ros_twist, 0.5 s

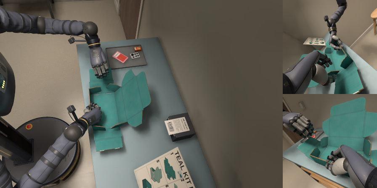R 417 -38 913, -8 76 -64, 99 10 0, 0, tips 16 40 123, 23 53 125, 3 52 125, -12 51 120, -28 51 108. L 487 108 989, 20 -22 -96, 8 97 -21, 35, tips 15 -22 125, 21 -72 126, 4 -71 125, -12 -72 122, -27 -73 109. Camera 429 -511 1873, 24 45 -86, 96 -25 14

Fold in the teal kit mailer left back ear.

right_twist: {linear: {x: 0.000, y: 0.000, z: 0.000}, angular: {x: 0.00, y: 0.00, z: 0.00}}
right_gripper: {position: 0.000}
right_thumb: {thumb_x: 0.000, thumb_y: 0.000, thumb_z: 0.000}
right_index: {index_x: 0.000, index_y: 0.000, index_z: 0.000}
right_middle: {middle_x: 0.000, middle_y: 0.000, middle_z: 0.000}
right_ring: {ring_x: 0.000, ring_y: 0.000, ring_z: 0.000}
right_little: {little_x: 0.000, little_y: 0.000, little_z: 0.000}
left_twist: {linear: {x: 0.061, y: -0.072, z: -0.055}, angular: {x: 0.15, y: -0.28, z: -0.01}}
left_gripper: {position: 0.027}
left_thumb: {thumb_x: -0.001, thumb_y: -0.003, thumb_z: -0.001}
left_index: {index_x: 0.000, index_y: 0.006, index_z: -0.001}
left_middle: {middle_x: 0.000, middle_y: 0.003, middle_z: 0.000}
left_ring: {ring_x: 0.000, ring_y: 0.002, ring_z: 0.000}
left_little: {little_x: 0.000, little_y: 0.000, little_z: 0.000}
